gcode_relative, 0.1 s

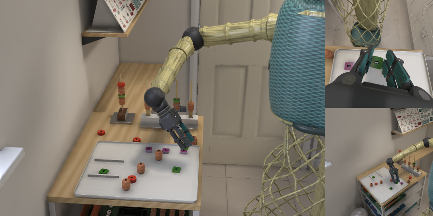R 507 156 118, -61 7 -79, 10 99 0, 33. Base. Camera 213 1756 1049, 22 -88 -43, -97 -24 0

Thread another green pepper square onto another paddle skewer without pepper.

G91 G1 X9.1 Y-16.0 Z13.0 A0.0 B-0.2 C-4.2 S22.9
